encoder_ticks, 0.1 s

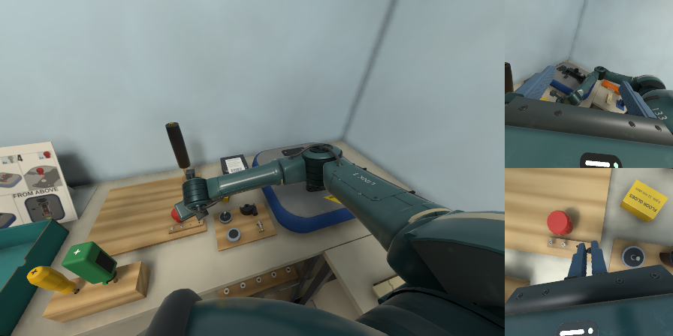R joints 75 15 -97 94 -134 70 72, 510 23 92, 48 13 -87, 28 -96 1, 10. L joints 44 54 7 116 -53 71 -11, 377 208 531, 25 -97 -7, -96 -25 15, 110. Torso joints 430. Base. Head -21 39. Camera 110 -30 569, 73 -28 -63, -35 -94 0
2905,2224,948,3120,523,2845,2869,10,2544,2659,2125,3367,1442,2860,1920,110,430,0,0,2048,1813,2491

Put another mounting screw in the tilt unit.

2933,2330,959,3232,544,2876,2889,0,2544,2659,2126,3367,1442,2860,1920,110,430,0,0,2048,1813,2491
